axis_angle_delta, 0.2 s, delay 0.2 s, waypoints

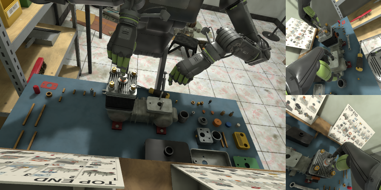R 428 -148 253, 7 0 -100, 99 -16 7, 0, tips 13 38 124, 16 58 125, 7 45 63, -10 43 56, -22 42 51. L 371 73 182, -1 0 -100, -31 95 0, 39, tips 15 -10 124, 15 -84 125, 7 -43 74, -10 -40 66, -21 -39 60. Base. Camera 892 -154 662, -66 13 -74, -1 98 18

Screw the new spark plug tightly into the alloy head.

right position: 0.0 0.0 0.0; rotation: -0.19 0.10 -0.98 2.8; gripper: 0.1; thumb: 0.7 1.6 -0.6; index: 0.3 -1.7 -0.7; middle: 0.0 0.0 0.0; ring: 0.0 0.0 0.0; little: 0.1 -0.1 0.0
left position: -0.1 0.0 0.0; rotation: -0.34 -0.94 0.02 0.5; gripper: 3.9; thumb: 0.0 0.1 0.1; index: 0.0 0.0 0.0; middle: 0.0 0.0 -0.1; ring: 0.0 0.0 -0.1; little: 0.0 0.0 -0.1
base: 0.0 0.0 0.0
